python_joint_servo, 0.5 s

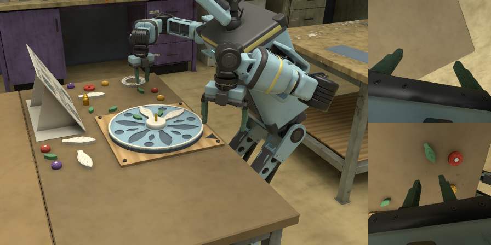R joints 117 70 -86 125 92 -93 -42, 408 -316 82, 0 0 -100, -99 -13 0, 39. L joints 156 78 -103 98 -79 112 -115, 422 496 243, 0 0 -100, -69 72 0, 110. Torso joints 385. Base. Camera 1000 1500 835, -36 -81 -46, -92 40 1
right.servo_j([2.044, 1.215, -1.492, 2.187, 1.602, -1.620, -0.727])
right.gripper.move(0.039)
left.servo_j([2.723, 1.365, -1.799, 1.717, -1.375, 1.960, -2.003])
left.gripper.move(0.110)
torso.move(0.385)
base.move(0.000, 0.000, 0.000)

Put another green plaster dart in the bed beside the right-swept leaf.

right.servo_j([2.008, 1.313, -1.491, 2.161, 1.569, -1.603, -0.909])
